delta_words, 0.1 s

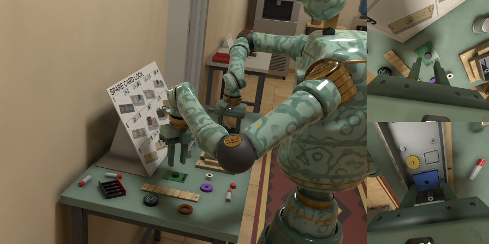R 219 580 1361, 0 100 0, -97 0 25, 55. L 24 556 1051, 0 100 0, 86 0 51, 32. Base. Camera 613, 3 37 93, 100 -8 0

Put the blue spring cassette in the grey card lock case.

R right 1 open 15 L right 0 B500500500
